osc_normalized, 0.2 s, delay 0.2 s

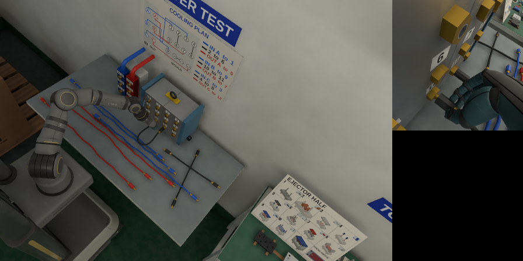R 591 -67 63, 30 24 -92, 6 -97 -23, 10, tips 12 29 104, 18 52 105, 4 49 106. Base. Camera -60 -570 1392, 50 19 -84, 61 -77 19

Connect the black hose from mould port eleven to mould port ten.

[0.021, 0.008, 0.004, 0.000, 0.000, 0.000, 1.00, 0.000, 0.000, 0.000, 0.000, 0.000, 0.000, 0.000, 0.000, 0.000, 0.000, 0.000, 0.000]
